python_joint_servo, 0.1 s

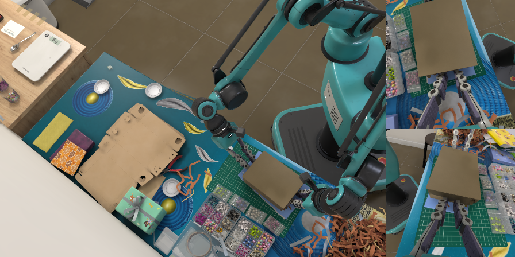R joints -25 49 132 44 101 79, 470 213 37, -45 54 -71, 76 65 0, 17. L joints 47 14 149 25 93 84, 343 361 36, 27 -32 -91, -76 -65 0, 18. Torso joints 11. Camera 552 635 1241, 7 -44 -90, -98 13 -14
right.servo_j([-0.429, 0.855, 2.307, 0.759, 1.759, 1.371])
right.gripper.move(0.017)
left.servo_j([0.826, 0.252, 2.602, 0.429, 1.616, 1.462])
left.gripper.move(0.018)
torso.move(0.011)

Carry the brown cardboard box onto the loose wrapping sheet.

right.servo_j([-0.433, 0.856, 2.314, 0.765, 1.757, 1.373])
left.servo_j([0.823, 0.259, 2.605, 0.436, 1.619, 1.464])
